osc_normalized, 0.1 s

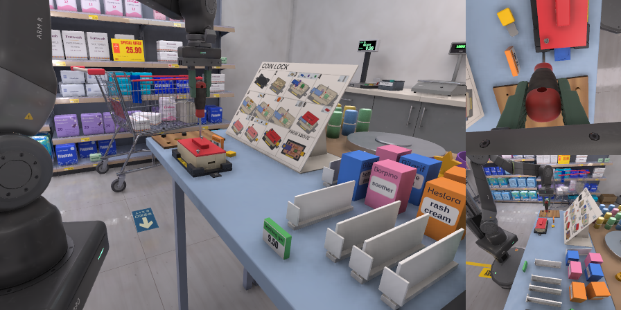R 392 345 177, 0 0 -100, -94 -35 0, 31. Base. Camera 370 -440 266, 14 93 -33, 99 -14 3

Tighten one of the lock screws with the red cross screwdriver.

[-0.005, 0.011, 0.048, 0.001, 0.003, 0.126, 1.00, 0.000, 0.000, 0.000]
